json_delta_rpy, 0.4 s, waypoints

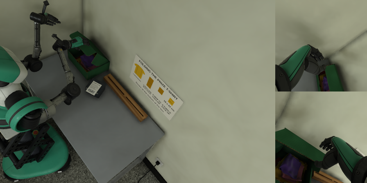R 612 124 312, 51 -5 -86, 86 -6 51, 54, tips 15 12 124, 21 81 125, 4 81 125, -13 82 121, -27 84 109. L 544 311 433, 75 -22 -63, -6 -96 27, 20, tips 15 -29 124, 21 -64 125, 4 -65 125, -12 -65 121, -28 -68 110. Base. Camera -82 -816 1534, 50 27 -82, 70 -69 19

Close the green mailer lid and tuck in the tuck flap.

{"right": {"position": {"x": 42.9, "y": 4.9, "z": 1.8}, "rotation": {"roll": 0.0, "pitch": 0.5, "yaw": 0.0}, "thumb": {"thumb_x": 0.1, "thumb_y": -0.2, "thumb_z": 0.0}, "index": {"index_x": 0.0, "index_y": 0.2, "index_z": 0.0}, "middle": {"middle_x": 0.0, "middle_y": -0.6, "middle_z": 0.0}, "ring": {"ring_x": 0.1, "ring_y": -0.6, "ring_z": 0.0}}, "left": {"position": {"x": -0.3, "y": -0.2, "z": -0.2}, "thumb": {"thumb_x": 0.2, "thumb_y": -0.1, "thumb_z": 0.8}, "index": {"index_x": 0.0, "index_y": 0.0, "index_z": -0.1}, "ring": {"ring_x": 0.0, "ring_y": -0.5, "ring_z": 0.0}, "little": {"little_x": 0.1, "little_y": -0.3, "little_z": 0.0}}, "base": {"forward": -0.1, "left": 0.0, "turn_left": 0.0}}
